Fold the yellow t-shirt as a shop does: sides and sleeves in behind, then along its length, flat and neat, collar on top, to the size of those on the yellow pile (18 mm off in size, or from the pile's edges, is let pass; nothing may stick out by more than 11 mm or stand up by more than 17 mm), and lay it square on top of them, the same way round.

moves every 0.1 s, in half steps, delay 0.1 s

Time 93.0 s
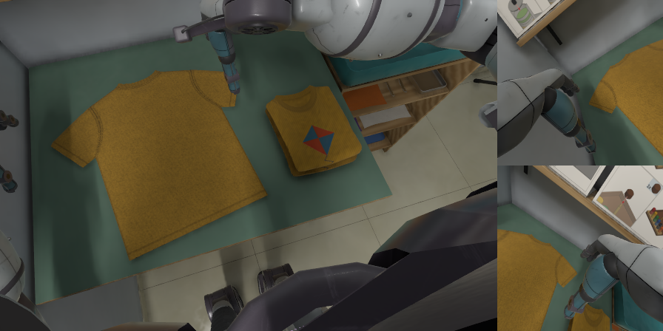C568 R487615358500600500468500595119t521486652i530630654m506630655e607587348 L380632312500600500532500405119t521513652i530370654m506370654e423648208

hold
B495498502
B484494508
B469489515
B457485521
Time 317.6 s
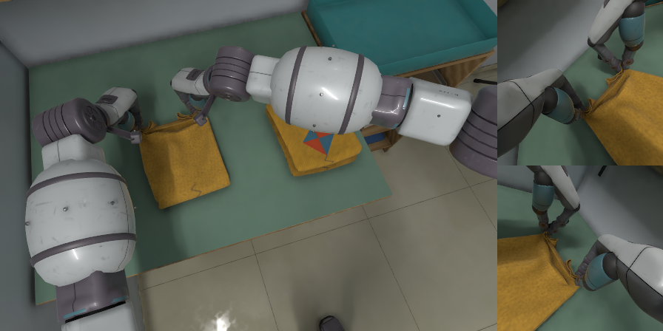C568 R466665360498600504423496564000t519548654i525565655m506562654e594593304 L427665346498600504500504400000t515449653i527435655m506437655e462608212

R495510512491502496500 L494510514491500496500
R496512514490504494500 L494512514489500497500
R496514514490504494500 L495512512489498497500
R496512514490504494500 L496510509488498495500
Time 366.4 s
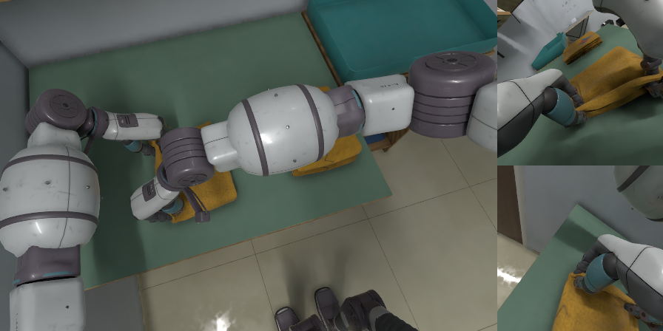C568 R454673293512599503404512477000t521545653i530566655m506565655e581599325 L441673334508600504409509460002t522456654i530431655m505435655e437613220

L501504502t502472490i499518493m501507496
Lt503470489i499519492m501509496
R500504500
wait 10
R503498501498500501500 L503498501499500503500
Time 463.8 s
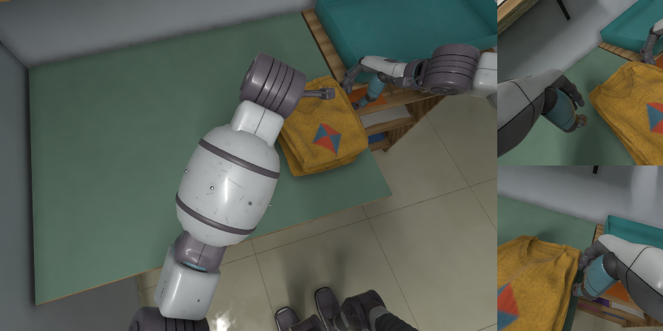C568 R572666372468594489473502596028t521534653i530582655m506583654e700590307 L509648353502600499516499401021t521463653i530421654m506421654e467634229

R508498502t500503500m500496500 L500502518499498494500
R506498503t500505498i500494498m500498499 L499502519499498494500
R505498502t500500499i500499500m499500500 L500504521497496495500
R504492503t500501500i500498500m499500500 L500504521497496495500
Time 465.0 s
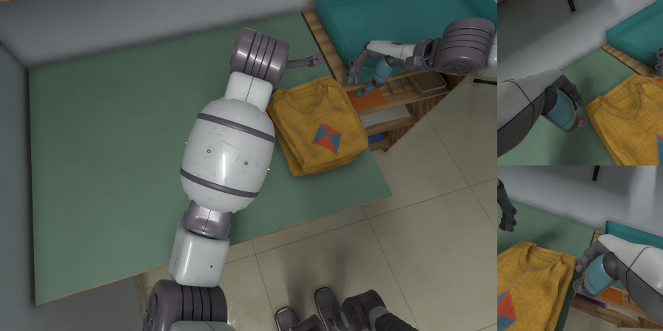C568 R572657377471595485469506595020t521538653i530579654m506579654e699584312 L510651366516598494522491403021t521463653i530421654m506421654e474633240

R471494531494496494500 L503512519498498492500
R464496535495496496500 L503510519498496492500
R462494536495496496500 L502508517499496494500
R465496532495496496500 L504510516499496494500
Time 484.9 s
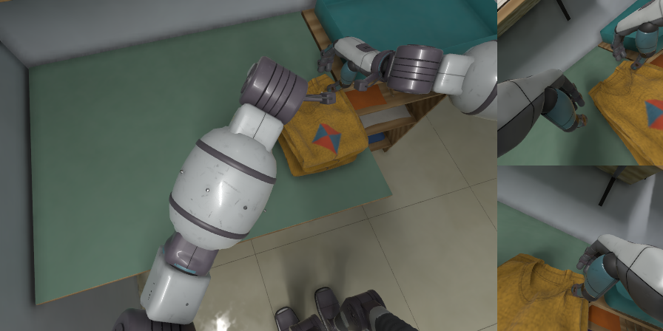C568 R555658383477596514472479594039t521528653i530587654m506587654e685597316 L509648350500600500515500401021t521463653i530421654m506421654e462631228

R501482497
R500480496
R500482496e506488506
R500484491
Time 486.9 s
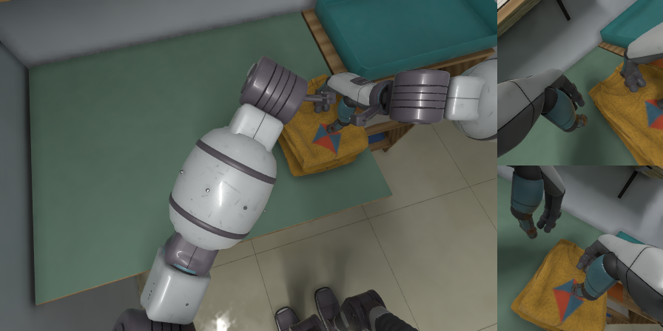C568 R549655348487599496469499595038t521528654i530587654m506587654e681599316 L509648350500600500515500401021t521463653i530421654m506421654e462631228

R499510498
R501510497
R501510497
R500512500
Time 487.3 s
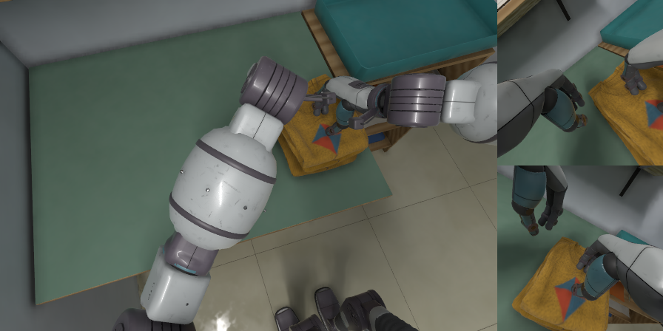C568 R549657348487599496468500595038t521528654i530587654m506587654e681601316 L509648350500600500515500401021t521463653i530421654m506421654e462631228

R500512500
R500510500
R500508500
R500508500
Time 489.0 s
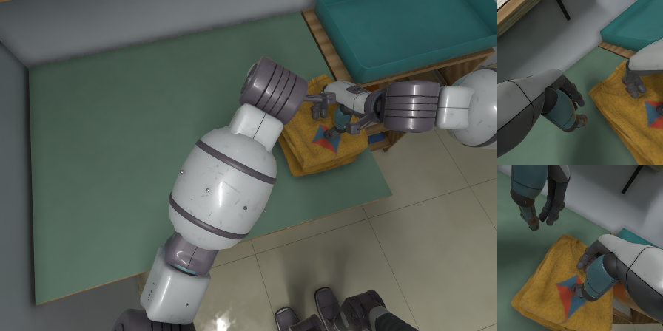C568 R549661348487599496468499595038t521529653i530587654m505587654e681601315 L509648350500600500515500401021t521463653i530421654m506421654e462631228

R500506500t501506499i500496499m501497499
R500506500
R500506500t500504500i500498500m500498500
Rt500500501m500499500
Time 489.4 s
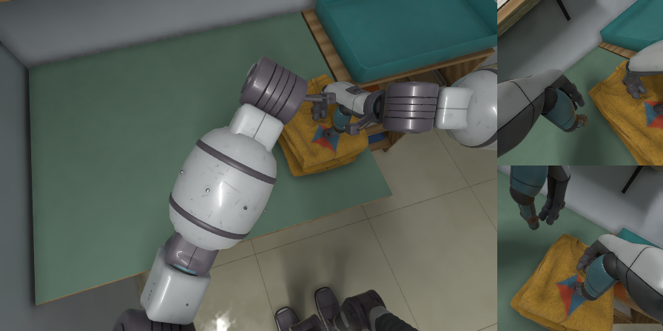C568 R549661348487599496468499595030t522534652i530584654m506585654e681601315 L509648350500600500515500401021t521463653i530421654m506421654e462631228

Ri500501501
hold
Rm500499501
Rt500499500
hold
hold
hold
Rt500499500
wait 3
R501502497
R501500497
R502498499
R500496500
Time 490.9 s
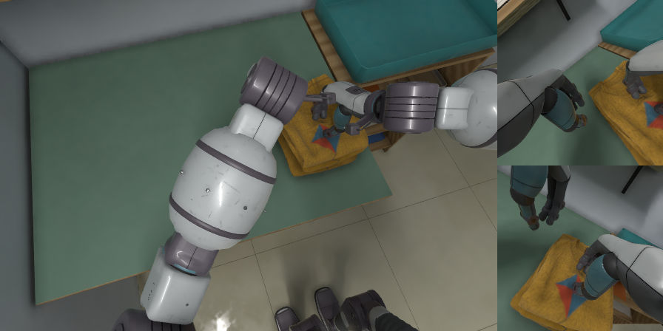C568 R549661348487599497468499595032t522532653i530585655m506585654e681601315 L509648350500600500515500401021t521463653i530421654m506421654e462631228

R499494498
R499492498
R500488500
R501486502
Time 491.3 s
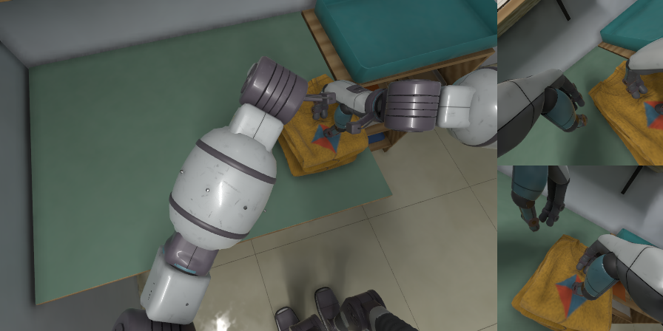C568 R549659348487599496468499595032t522532653i530585655m506585654e681601315 L509648350500600500515500401021t521463653i530421654m506421654e462631228

R502482504
R506478506t500497500i500502500m500503500
R509476509
R511478512
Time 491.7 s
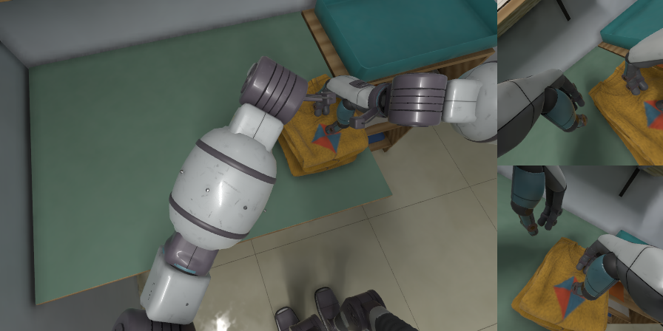C568 R550656348487599496468499595033t522531653i530585655m506585654e681600316 L509648350500600500515500401021t521463653i530421654m506421654e462631228

R515482515
R517486518499498498500
R519488519501496497500
R522490524501496497500e517474507
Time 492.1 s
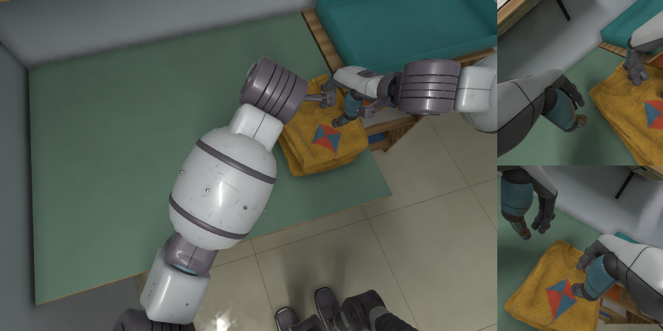C568 R553651352487599496467500595037t522529653i530587655m506587654e685595317 L509648350500600500515500401021t521463653i530421654m506421654e462631228

R527492529501496497500
R529490532503496496500
R533492532501496497500
R535494536501496497500
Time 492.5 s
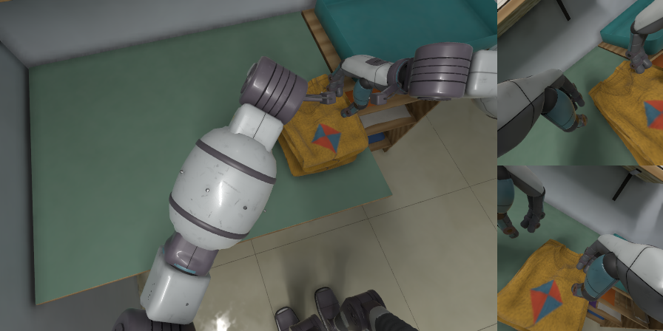C568 R559649357490599497465499594037t522529653i530587655m506587654e688591317 L509648350500600500515500401021t521463653i530421654m506421654e462631228

R535494536501496497500
R533496537501496497500
R533498537
R531498533502498499500e520474499
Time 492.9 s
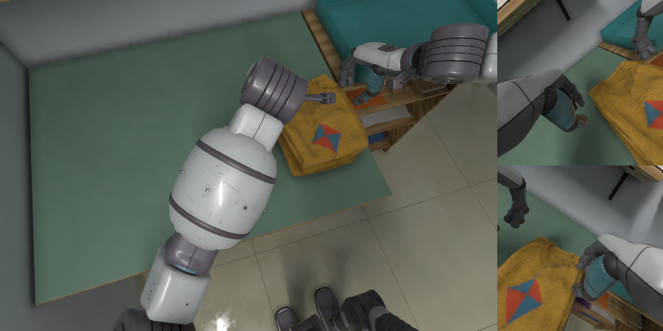C568 R566648365492600497462500592037t522529653i530587655m506587654e694586317 L509648350500600500515500401021t521463653i530421654m506421654e462631228

R529498530502498499500
R528500526501498497500
R520500521
hold
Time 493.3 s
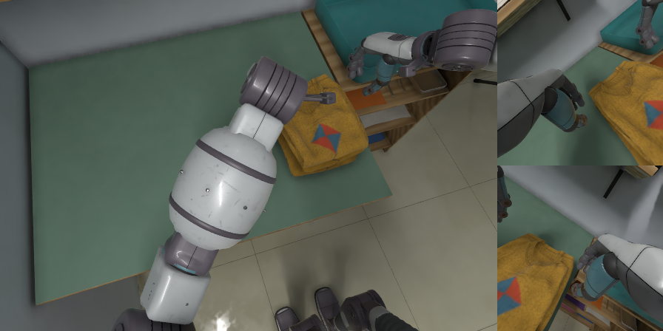C568 R573648372493600498460500592037t522529653i530587655m506587654e698581316 L509648350500600500515500401021t521463653i530421654m506421654e462631228

hold
R500500500
hold
R498500496
R491500487
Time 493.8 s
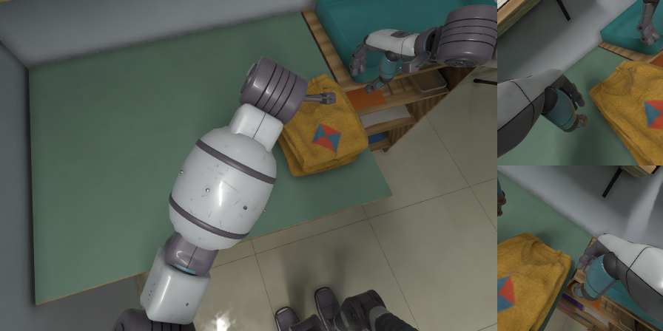C568 R574648373493600498460500592037t522529653i530587655m506587654e698580316 L509648350500600500515500401021t521463653i530421654m506421654e462631228

R483502477497500499500
R478502471497502499500 L500500500
R473500467497502499500
R471500463497502499500
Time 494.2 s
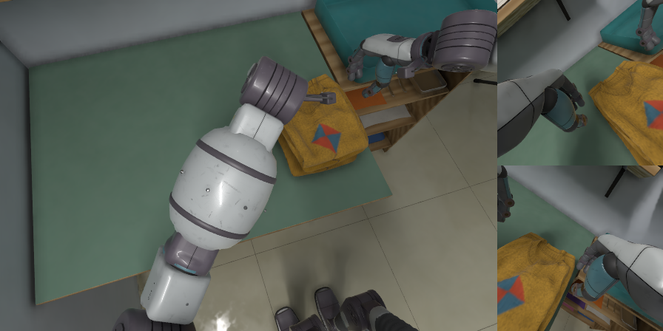C568 R571648369494600497461501592037t522529653i530587655m506587654e696582316 L509648350500600500515500401021t521463653i530421654m506421654e462631228

R473502462495502498500
R472504460495502498500
R470504461495502498500e476516510
R470504461495504498500e473516510
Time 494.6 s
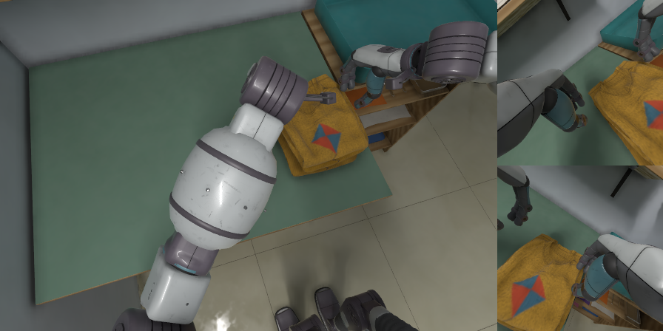C568 R565648361494600494462504593037t522529653i530587655m506587654e692587317 L509648350500600500515500401021t521463653i530421654m506421654e462631228

R471504463495504498500e472518508
R472506465e474518507 L500500500500502500500
R475508466495502498500
R478506471495504498500 L500500500500500500500
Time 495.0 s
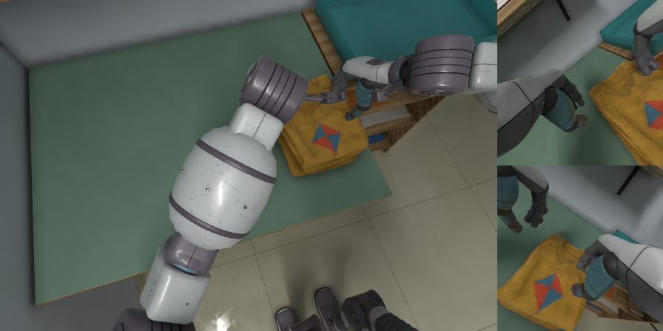C568 R559649352495599490465507593037t522529653i530587655m506587654e686590319 L509648350500600500515500401021t521463653i530421654m506421654e462631228

R479506477495504498500
R482510480495502498500
R484512483
R486518487
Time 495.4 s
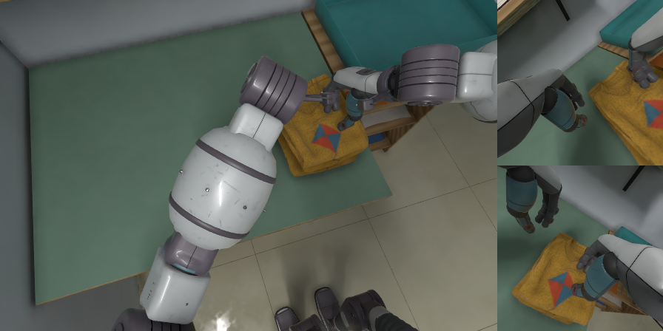C568 R554651347496599486467511594037t522529653i530587655m506587654e681594320 L509648350500600500515500401021t521463653i530421654m506421654e462631228

R490520490
R494520492
R496518497
R499516498
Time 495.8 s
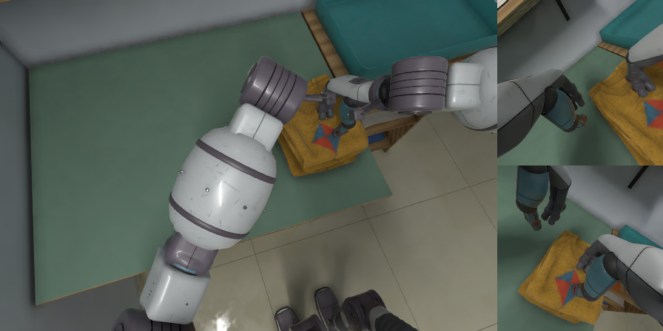C568 R552655345496599486467512594037t522529653i530587655m506587654e679597320 L509648350500600500515500401021t521463653i530421654m506421654e462631228

R500512500
R500512500
R500510500
R500510500
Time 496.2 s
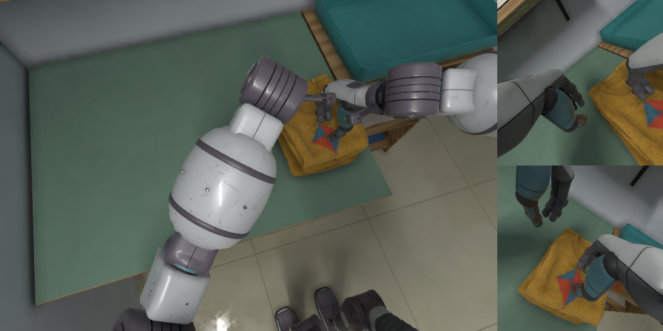C568 R551658344496599486467512594037t522529653i530587655m506587654e678599319 L509648350500600500515500401021t521463653i530421654m506421654e462631228

R500508500500502500500
R500506500
R500504500
R500504500m499500500
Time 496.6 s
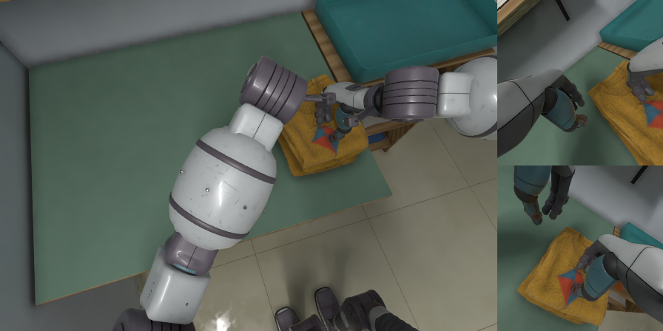C568 R551659344496599486468512594037t522529653i530587655m506587654e678599318 L509648350500600500515500401021t521463653i530421654m506421654e462631228

R500504500
R500504500
hold
Ri501501500
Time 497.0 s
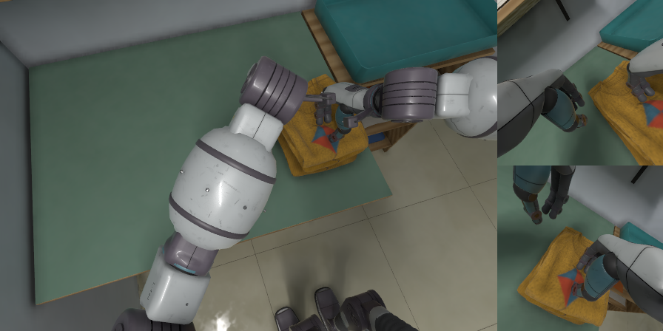C568 R551660344496599486468512594037t522529653i530587654m505587654e678600318 L509648350500600500515500401021t521463653i530421654m506421654e462631228

hold
Rm500501501
R500500500
Rm501501501
R500498500
R500498500
R500496500i499500500
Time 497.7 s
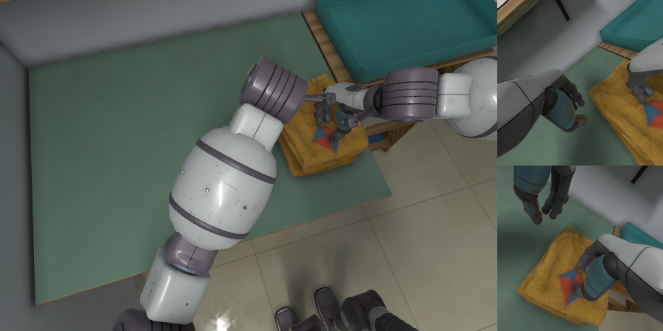C568 R551660344496599486468512594037t522529653i530587654m506587655e678599318 L509648350500600500515500401021t521463653i530421654m506421654e462631228

R500494500m500501500
R500492500e501490506
R501490502
R501486502
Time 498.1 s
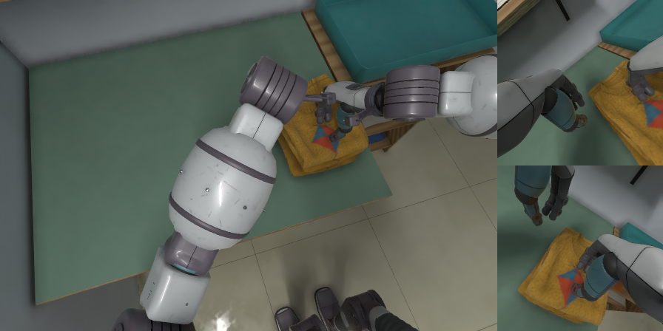C568 R552658344496599486468512594038t522529653i529587654m506588655e678598319 L509648350500600500515500401021t521463653i530421654m506421654e462631228

R502484504m500499499
R506478506
R508474507m500499500
R509476509
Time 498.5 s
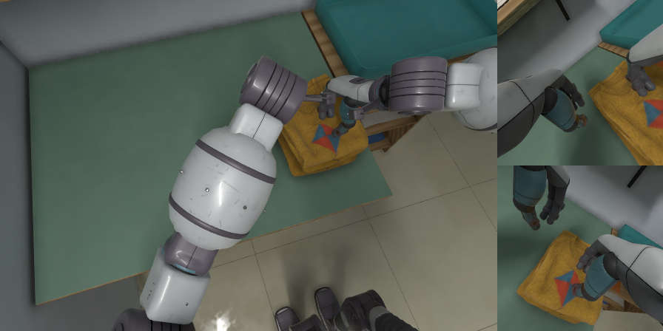C568 R553653345496599486468512594037t522529653i529587654m506587654e680596320 L509648350500600500515500401021t521463653i530421654m506421654e462631228

R511480512
R513486516503498501500
R518490520505496502500
R522492524505496502500
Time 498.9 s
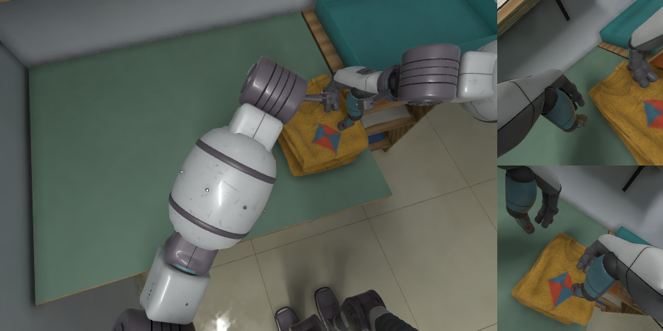C568 R556650349495599488466510594037t522529653i529587654m506587655e683593320 L509648350500600500515500401021t521463653i530421654m506421654e462631228

R525494530505496502500
R529496537505496502500
R530496539505496502500e528474497
R532496542505498502500e528472497
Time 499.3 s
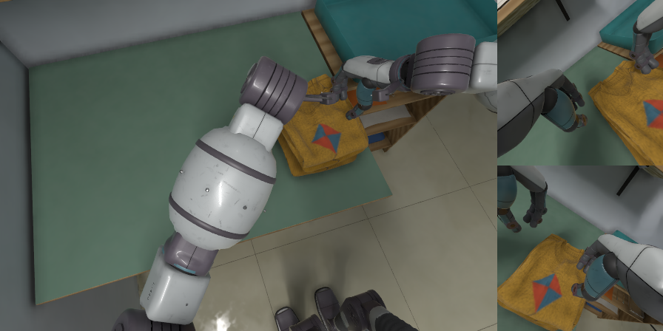C568 R562649356495600492463505593037t522529653i529587654m506587655e689588319 L509648350500600500515500401021t521463653i530421654m506421654e462631228

R532496542505498502500
R532496542505496502500
R532498542
R531498540503498501500
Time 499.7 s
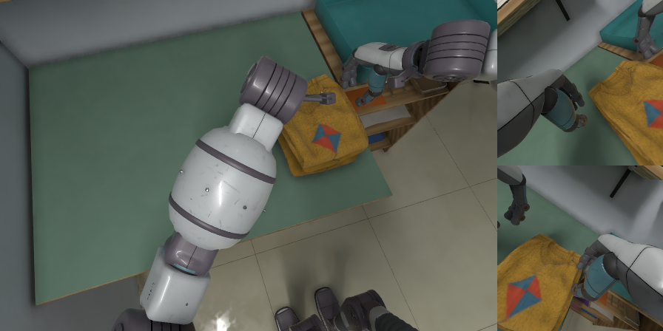C568 R569648366494600495461502592037t522529653i529587654m506587655e695584317 L509648350500600500515500401021t521463653i530421654m506421654e462631228

R526498536505498502500
R524500532
R519500524
R509500513
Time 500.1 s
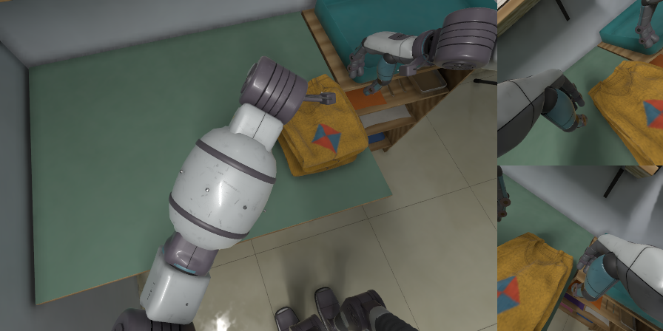C568 R574648373493600497460500592037t522529653i529587654m506587655e698581316 L509648350500600500515500401021t521463653i530421654m506421654e462631228

hold
R500500500
hold
R499500498 L503500501t500503500i500497500m500497500
R494500497501500502500 L508500502501498497500t500506500i500494500m500494500
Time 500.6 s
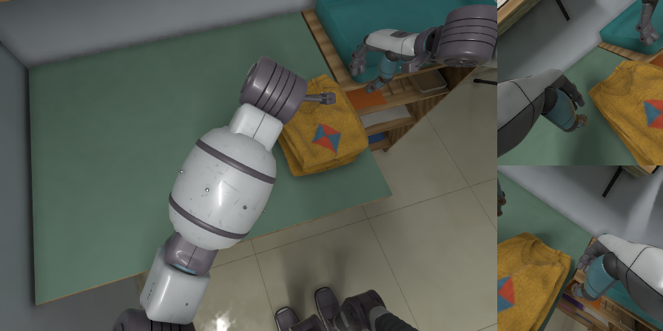C568 R574648373493600498460500592037t522529653i529587654m506587655e698581315 L509648350500600500515500401021t521463653i530421654m506421654e462631228

R487502493500502504500 L515500503503496496500t500508500i500492500m500492500
R484502491501502506500 L519500506503496494500
R483502489501502506500 L522502507505494493500e512508501
R480502488499504507500 L523502506505494493500
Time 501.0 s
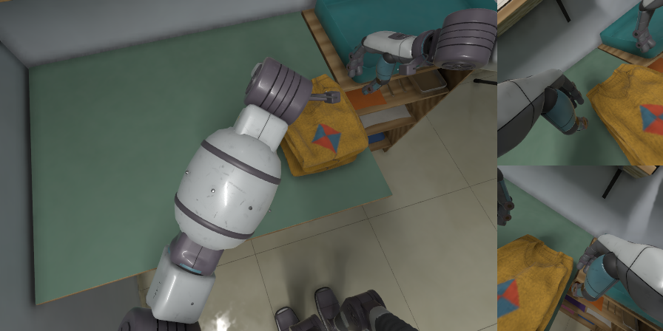C568 R571648372490599498461498592037t522529653i529587654m506587655e697583315 L512648351504600502518501402037t521471653i530413654m506413654e464633228

R478502489499504507500e494508501 L525504505504494491500
R478502489500504509500 L526504506506494490500
R480504488500504509500 L526508506506492490500
R482508487500504509500 L525510505506492490500
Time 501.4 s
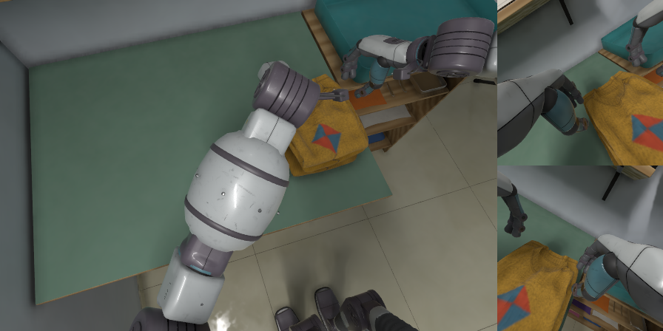C568 R566648369484599498464496593037t522529653i529587654m506587655e696586315 L518649353510599506522504403038t521471653i530413654m506413654e469636227

R484508491501504511500 L521508505508492489500
R485508492499504512500 L518510504508492489500
R486510491499504512500 L517510502508492489500
R489510492501504511500 L513512502507490487500
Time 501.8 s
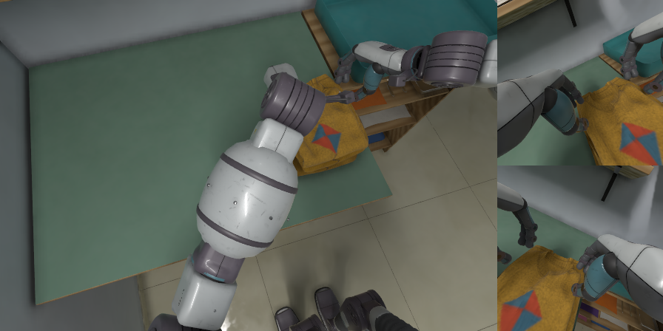C568 R562650367476597499468493594037t522529653i529587654m506587655e696589313 L523651354518598512529507404038t521471653i530413654m506413654e474639223

R492512493500504509500 L510514502508492489500
R494516497 L508516502
R495520498 L506520503502498499500
R496522500 L504522503
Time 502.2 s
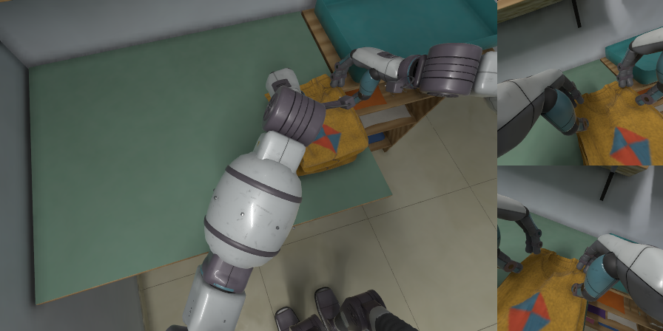C568 R561652366472596500470492595037t522529653i529587654m506587655e695591311 L525653354523596517533509406038t521471653i530413654m506413654e477641220

R497522499 L503522501
R499518498 L502518499
R500514500 L502514499
R500512500 L500512500
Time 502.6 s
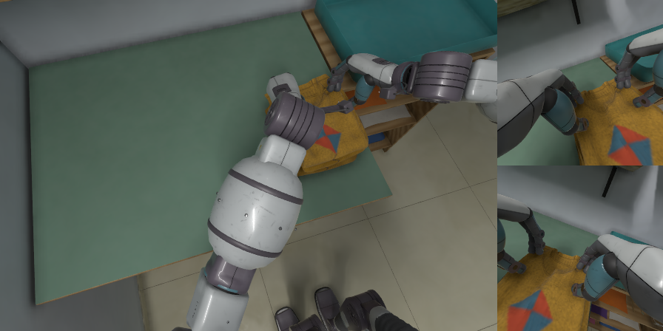C568 R560657366472596500470492595037t522529653i529587654m506587655e694594310 L526658355523596517534508406038t521471653i530413654m506413654e479642219

R500510500e499498503 L500510500
R500508500 L500508500
R500506500 L500508500
R500506500 L500506500
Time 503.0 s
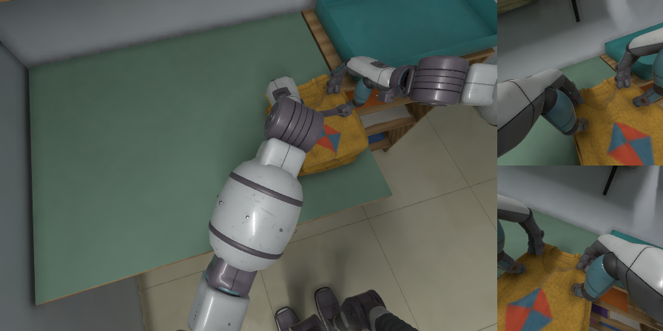C568 R560659366472596500470492595037t522529653i529587654m506587655e694594310 L526660355523596517534508406038t521471653i530413654m506413654e479643218

R500506500 L500506500
R500504500
R500504500 L500504500
hold
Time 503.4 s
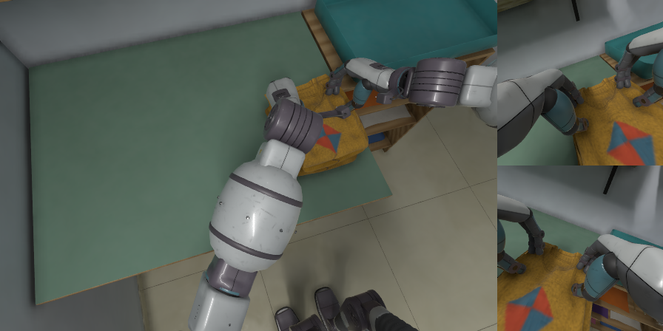C568 R560660366472596500470492595037t522529653i529587654m506587655e694594310 L526661355523596517534509406038t521471653i530413654m506413654e479643218

hold
Rt500499501m499501500
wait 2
R499500503 L499500503t501500500
Rt499500500
R499500503 L499500503
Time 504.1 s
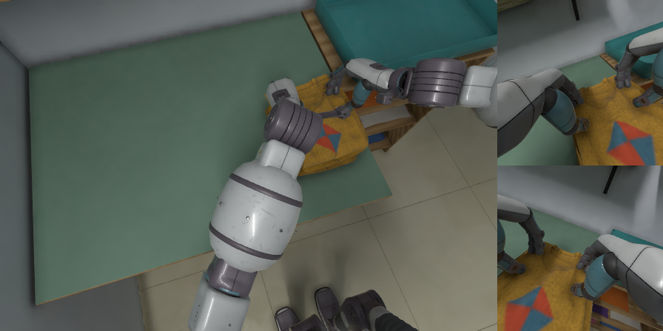C568 R560660366472596500470492595038t522529654i529587654m505587654e694594310 L526661355523596517534508406038t521471653i530413654m506413654e479643218

R500500504 L497500504
R500500504 L498500505
R500502504 L498500505
R500502504m501500500
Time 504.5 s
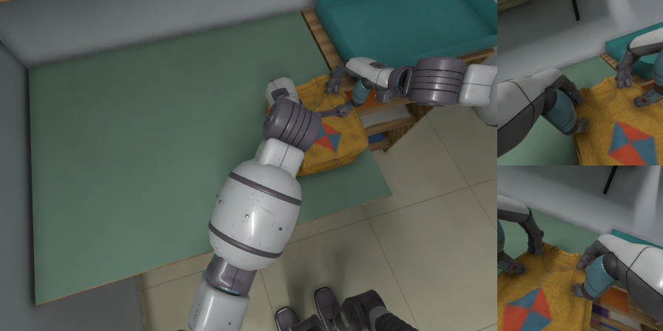C568 R560660367472596500470492595038t521529654i529587654m505587654e694594310 L525661356523596517534508406038t522471653i530413654m506413654e479643218

R498500505 L497500504t500501500
R498500505 L497500504
R500500504t500500499 L497500504t499500500
L499500503
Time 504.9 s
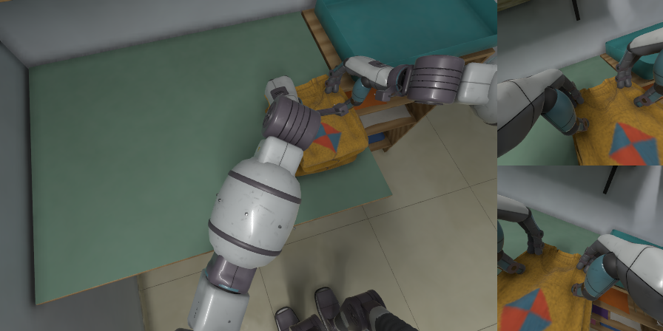C568 R560661368472596500470492595038t521529654i529587654m506587654e693594311 L525661356523596517534508406038t522472653i530413654m506413654e479642219

R499500503 L499500503
hold
hold
Rm499501500 Lt500499500
